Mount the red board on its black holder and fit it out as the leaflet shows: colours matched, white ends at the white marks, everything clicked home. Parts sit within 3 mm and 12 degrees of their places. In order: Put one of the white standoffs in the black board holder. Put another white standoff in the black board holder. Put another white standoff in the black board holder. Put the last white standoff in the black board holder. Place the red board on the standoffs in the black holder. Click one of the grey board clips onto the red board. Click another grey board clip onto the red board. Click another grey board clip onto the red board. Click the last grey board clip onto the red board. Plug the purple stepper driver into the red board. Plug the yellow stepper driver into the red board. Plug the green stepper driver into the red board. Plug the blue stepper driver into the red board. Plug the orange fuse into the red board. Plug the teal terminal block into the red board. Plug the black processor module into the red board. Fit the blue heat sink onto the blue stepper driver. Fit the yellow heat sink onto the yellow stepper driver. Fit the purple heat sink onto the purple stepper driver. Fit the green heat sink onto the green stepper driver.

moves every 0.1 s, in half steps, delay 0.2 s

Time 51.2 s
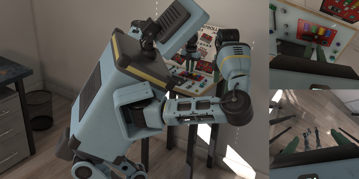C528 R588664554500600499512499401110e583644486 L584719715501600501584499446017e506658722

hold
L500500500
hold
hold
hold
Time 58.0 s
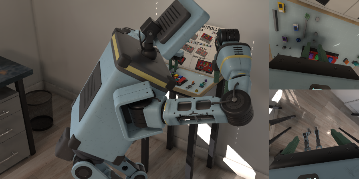C528 R588664554500600499512499401110e584644486 L559724729501600500582499443026e482669723

hold
hold
L499510498500498500500
L499520498
L499524498500498500500
L500518500
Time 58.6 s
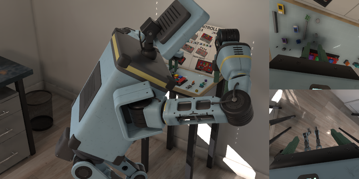C528 R588664554500600499512499401110e583644487 L560725729501600500583499444026e482669723

L500512500
L500506500500500500481
hold
hold
hold
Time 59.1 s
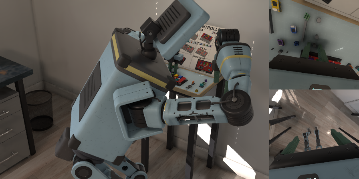C528 R588664554500600499512499401110e583644487 L559730729501600500583499444023e482669723

L500496500
L500478500500502500500e497492504
L496458495500508500500
L474458477500532500500
L452466461500554500500
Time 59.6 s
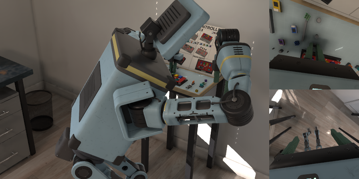C528 R588664554500600499512499401110e583644487 L559728729501600500583499444011e482669723

L440482453500566500500
L440492453498568501500
L442498452499566503500
L445502455499558503500e449520482
L460508468498540501500e462512485
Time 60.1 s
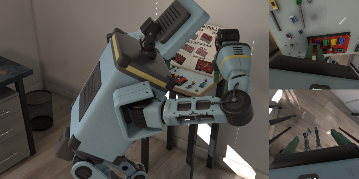C528 R588664554500600499512499401110e583644487 L547720720502600500548500413011e470675720

L478512482498520501500
L492508493500508500500
hold
hold
L500500500
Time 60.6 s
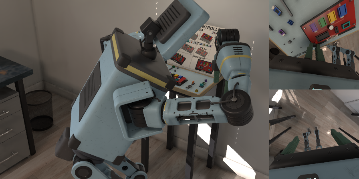C528 R588664554500600499512499401110e583644486 L539722713501600500518500402011e462679716

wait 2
L500504500
L498508501
hold
L499506498
L499506498
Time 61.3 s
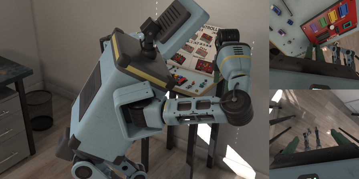C528 R588664554500600499512499401110e583644486 L538723713501600500518500402011e462679716

L500506500
L500508500
L500510500
L500510500
L500510500
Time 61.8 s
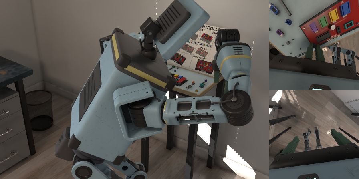C528 R588664554500600499512499401110e583644486 L538725713501600500518500402011e461679716

hold
hold
L500504500
L500500500
L500498500
hold
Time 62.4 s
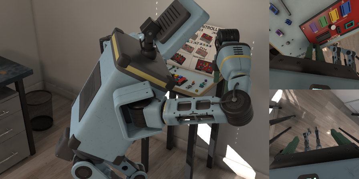C528 R588664554500600499512499401110e583644486 L538725713501600500518500402011e461679716

hold
L500500500
L500500500500498500515
L500500500500498500506
hold
hold
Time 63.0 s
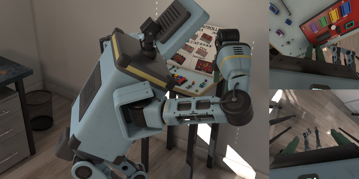C528 R588664554500600499512499401110e583644486 L538725713501600500519500402018e461679716

L500498500
L500488500
L499476503500502500500
L493474514500510500500
L486482531500520500500
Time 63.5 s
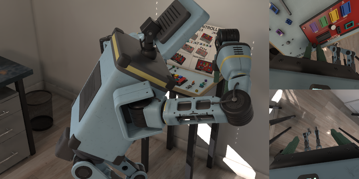C528 R588664554500600499512499401110e583644486 L538724713501600500519500402017e461679716

L477494553500534500500
L471506569500548500500
L469512575501552502500e478500491
L469514570503550501509e480496492
L478516552502536499500
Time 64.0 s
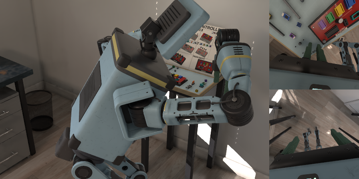C528 R588664554500600499512499401110e583644486 L534721723501600500495500400017e458681714

L486516531500520500500
L493512514
L498504505502502499500
L500500500
hold
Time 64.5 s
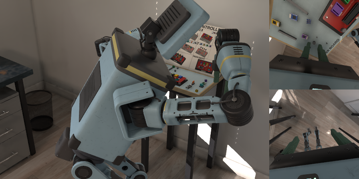C528 R588664554500600499512499401110e583644486 L529725735501600500467500405026e455681713

hold
L499510498
L501520497501500502500
L499524498
L500520500
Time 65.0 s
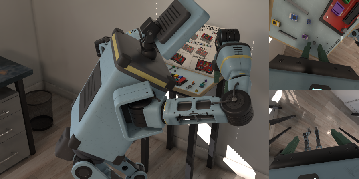C528 R588664554500600499512499401110e583644486 L529725735501600501467501406026e455681713

L500512500
hold
hold
L500500500500500500481
hold
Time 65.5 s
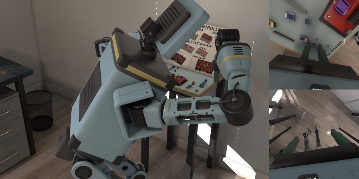C528 R588664554500600499512499401110e583644486 L529730735500600501467501406026e455681713

hold
hold
L502498499
L509486496
L520472491
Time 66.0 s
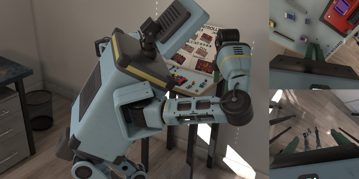C528 R588664554500600499512499401110e583644486 L529730735500600501467501406011e455681713

L544468477
L568470466
L573476463497500499500
L562484468
L541496478
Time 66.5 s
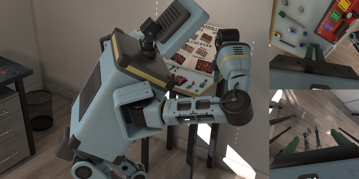C528 R588664554500600499512499401110e583644486 L540723729500600501467501406011e462678717

L523504487
L509506496
hold
hold
hold
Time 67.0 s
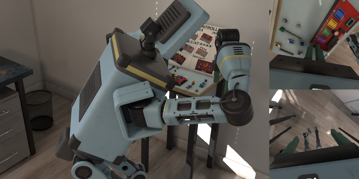C528 R588664554500600499512499401110e583644486 L548722725501600500467500405011e471674720

hold
L502504499
L502506499
L500506500
L500506500
L500506500
L500506500
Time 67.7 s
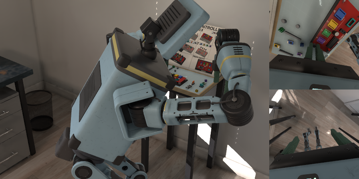C528 R588664554500600499512499401110e583644486 L548723725501600500467500406011e471674720

L500508500
L500510500
L500510500
L500510500
hold
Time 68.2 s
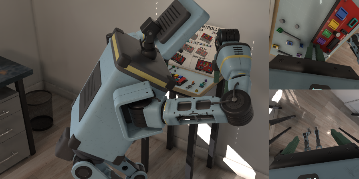C528 R588664554500600499512499401110e583644486 L548725725501600500467500406011e471675720

hold
L500504500
L499498498
hold
hold
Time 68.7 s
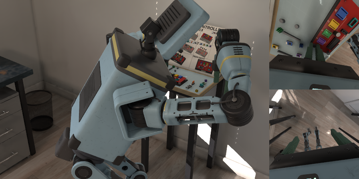C528 R588664554500600499512499401110e583644486 L548725725501600500467500406011e471675720

hold
hold
L499500498500500500515
L499500498500500500506
hold
hold
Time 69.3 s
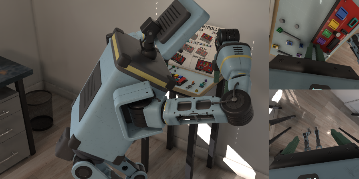C528 R588664554500600499512499401110e583644486 L548725725501600500467501406018e470675720

L501498502
L501488502
L503476501
L516470510
L534472524
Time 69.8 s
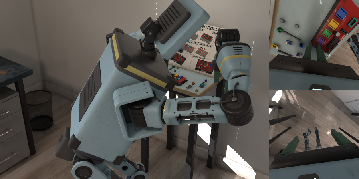C528 R588664554500600499512499401110e583644486 L548724725501600500467501406017e470675720

L556494540
L570518549
L561528544
L539528530502500499509
L518518514
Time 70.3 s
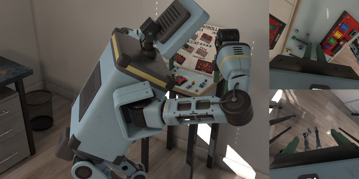C528 R588664554500600499512499401110e583644486 L559721732501600500467500406017e482669723

hold
L500500500500500500500
hold
hold
hold
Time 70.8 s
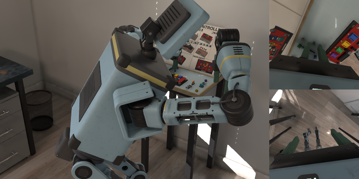C528 R588664554500600499512499401110e583644486 L564724736501600500467500406026e488666723

hold
L500512500
L499522498
L499524498
L500520500
L500512500
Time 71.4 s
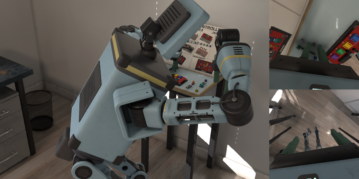C528 R588664554500600499512499401110e583644486 L564727736501600500467500406026e488666723

L500504500
hold
L500500500500500500480
hold
hold
hold
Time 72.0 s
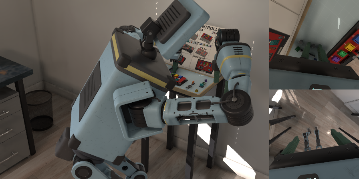C528 R588664554500600499512499401110e583644486 L564729736501600500467500406019e488666723

L502498499
L505486491
L509474476
L517470448
L527476421
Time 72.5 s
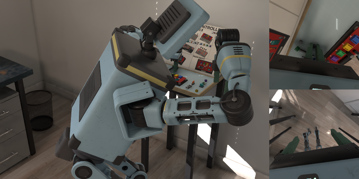C528 R588664554500600499512499401110e583644486 L565728735501600500467501406011e488666723

L531480408
L533482407
L529486416e538486500
L524490429e533490500
L515500453
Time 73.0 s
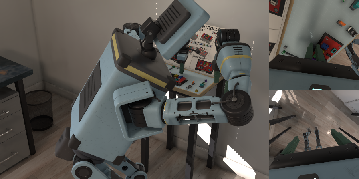C528 R588664554500600499512499401110e584644487 L573721711501600501467501406011e497661723

L509506473
hold
L501502497
hold
hold
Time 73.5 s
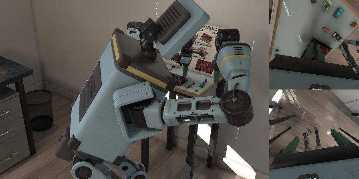C528 R588664554500600499512499401110e584644487 L575722704501600500467501406011e500660723

hold
L499504503
L499508503
L499510503498500501500
L500506500
L500506500
L500506500
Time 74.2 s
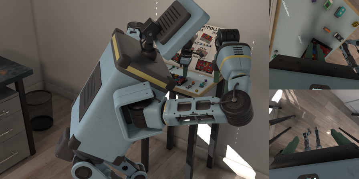C528 R588664554500600499512499401110e584644487 L575723704501600500467500406011e500660723

L500508500
L500510500
L500510500
L500510500
hold
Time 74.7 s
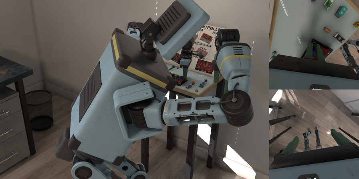C528 R588664554500600499512499401110e584644487 L575725704501600499467500406011e501660723

hold
L500504500
L498500501
L500498500
hold
hold
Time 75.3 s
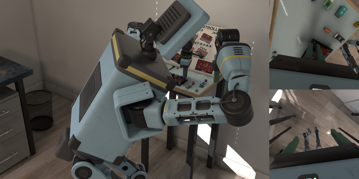C528 R588664554500600499512499401110e584644487 L575725704501600499467500406011e501660723

L500500500
L500500500500500500514
L500500500500500500506
hold
L500490500
L499476503
L498466514500492500500
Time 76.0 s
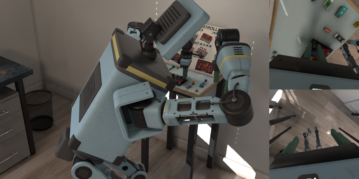C528 R588664554500600499512499401110e584644487 L575725704501600500467500406017e501660723

L496466529500480500500
L493482554500464500500
L489498574500448500500
L487508579500440500500
L486510578503440501503
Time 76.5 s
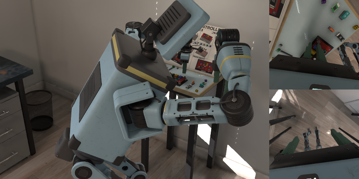C528 R588664554500600499512499401110e584644487 L574718711501600499481500402017e498660723

L488510577503440501500
L489510574502440499500
L488512577500440500500
L488514577500444500500
L492516562502458499500
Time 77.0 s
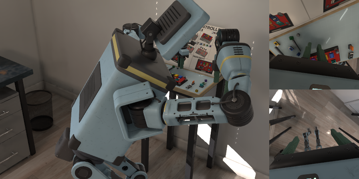C528 R588664554500600499512499401110e584644487 L571720731501600500537500407020e494663723

L493518541503474501500
L496512520503488501500
hold
hold
hold
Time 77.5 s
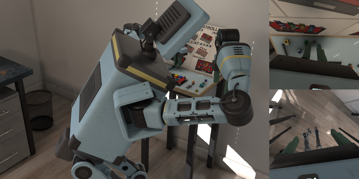C528 R588664554500600499512499401110e584644487 L568724745501600500566500425020e495663723

hold
L502512499498502501500
L502522499497504499500
L500524500
L500520500
L500512500
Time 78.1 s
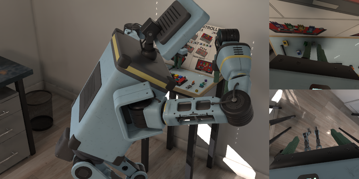C528 R588664554500600499512499401110e584644487 L569727745501600500565499424020e495663723

L502504499500500500486
hold
L500500500
hold
L500498500
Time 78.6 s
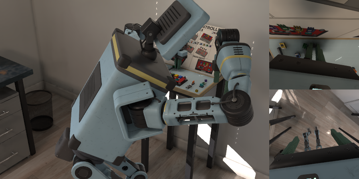C528 R588664554500600499512499401110e584644487 L569729745501600500564499423011e496663723

L499480498500498500500
L499462489500496500500
L499462456500484500500
L496472422500470500500
L494484403500460500500
L496492398500456500500
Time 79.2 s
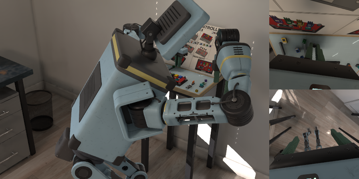C528 R588664554500600499512499401110e584644487 L569724741501600500569499427011e493663723

L495496396498452501500
L496496398498452501500
L495496396498452501500
L496496398498454501500
L495498410497462499500
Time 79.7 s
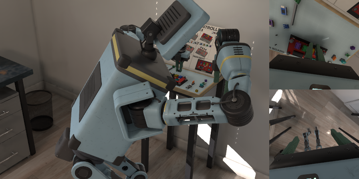C528 R588664554500600499512499401110e584644487 L567721715501600501592499461011e490665723

L495500425499472498500
L497506448500482500500
L500512471498490501500
L499510489
hold
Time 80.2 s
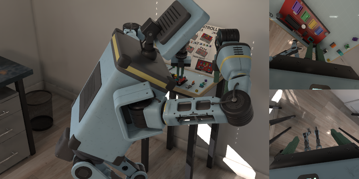C528 R588664554500600499512499401110e584644487 L566721693502600501600499491011e495661723

hold
hold
hold
L501502502
hold
L499504503
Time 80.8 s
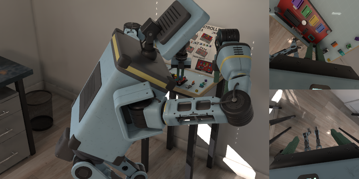C528 R588664554500600499512499401110e584644487 L566722691501600500600499492011e495661723

L498504501
L500504500
L500504500
L500506500
L500508500
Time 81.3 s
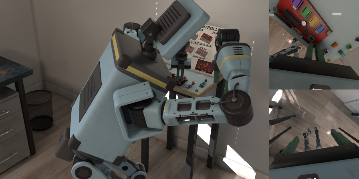C528 R588664554500600499512499401110e584644487 L566723692501600500600499492011e495661723

L500508500
L500510500
L500510500
L500510500
hold
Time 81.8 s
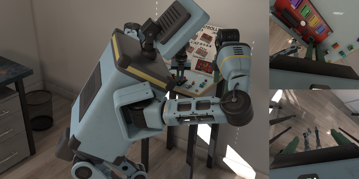C528 R588664554500600499512499401110e584644487 L566725692501600500600499492011e495661723

hold
hold
L500502500
L502498499
hold
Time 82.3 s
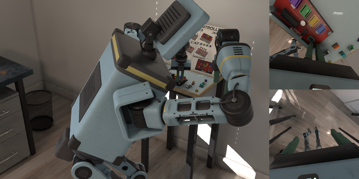C528 R588664554500600499512499401110e584644487 L566725692501600500600499492011e496661723

hold
hold
hold
L502500499499500498514
L502500499499500498505
